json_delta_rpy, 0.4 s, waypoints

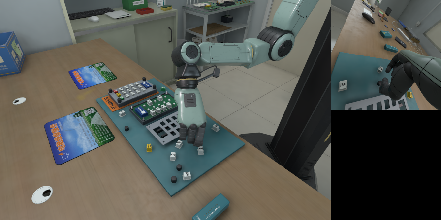R 536 260 44, 0 0 -100, 5 100 0, 9, tips 22 36 128, 23 77 131, 8 52 89, -13 48 80. Base. Camera 656 705 522, -6 -78 -62, -100 9 -2

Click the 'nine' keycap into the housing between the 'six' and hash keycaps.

{"arm": {"position": {"x": -14.6, "y": 31.2, "z": -18.4}, "rotation": {"roll": 0.2, "pitch": -0.1, "yaw": -4.9}, "thumb": {"thumb_x": 0.1, "thumb_y": 0.0, "thumb_z": 0.0}, "index": {"index_x": 0.0, "index_y": -0.1, "index_z": -0.1}, "middle": {"middle_x": 0.0, "middle_y": 0.1, "middle_z": 0.2}, "ring": {"ring_x": -0.1, "ring_y": -0.2, "ring_z": -0.4}}, "base": {"forward": 0.0, "left": 0.0, "turn_left": -0.1}}
